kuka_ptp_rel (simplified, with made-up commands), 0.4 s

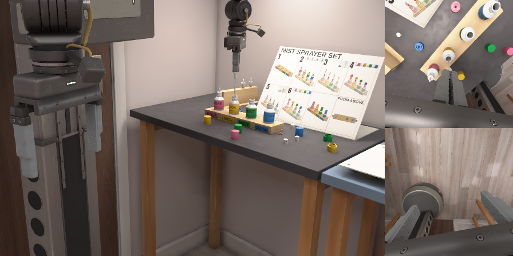R joints -49 125 24 114 -54 9 139, 432 -464 230, 0 0 -100, 0 -100 0, 110. L joints 103 24 106 130 66 -5 131, 219 559 200, 1 0 -100, 22 -98 0, 4. Torso joints 881. Base. Camera 880 -860 447, -49 82 -29, 86 51 1

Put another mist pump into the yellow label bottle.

R: PTP_REL {A1 -0.08, A2 -0.08, A3 -0.06, A4 -0.23, A5 0.06, A6 0.08, A7 -0.26}
L: PTP_REL {A1 -7.25, A2 1.45, A3 8.33, A4 -4.31, A5 -1.23, A6 -6.72, A7 3.84}
L: GRIP(0.0)
